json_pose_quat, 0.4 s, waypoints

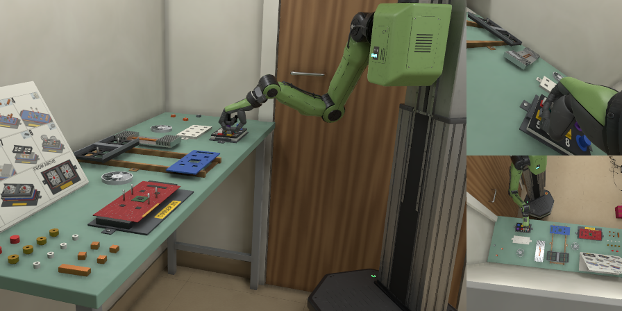R 499 -335 31, 16 -6 -99, 84 -52 17, 0, tips 16 41 104, 20 52 106, 7 43 69, -10 40 61. Base. Camera 980 1342 454, -27 -92 -28, -96 28 3
{"arm": {"position": [0.499, -0.335, 0.031], "rotation": [0.064, 0.871, 0.483, 0.057], "gripper": 0.000, "thumb": [0.016, 0.041, 0.104], "index": [0.020, 0.052, 0.106], "middle": [0.007, 0.043, 0.069], "ring": [-0.010, 0.040, 0.061]}, "base": [0.000, 0.000, 0.000]}

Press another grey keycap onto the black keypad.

{"arm": {"position": [0.499, -0.338, 0.055], "rotation": [0.072, 0.873, 0.480, 0.038], "gripper": 0.008, "thumb": [0.017, 0.029, 0.107], "index": [0.018, 0.065, 0.107], "middle": [0.007, 0.043, 0.070], "ring": [-0.010, 0.040, 0.066]}, "base": [0.000, 0.000, 0.002]}
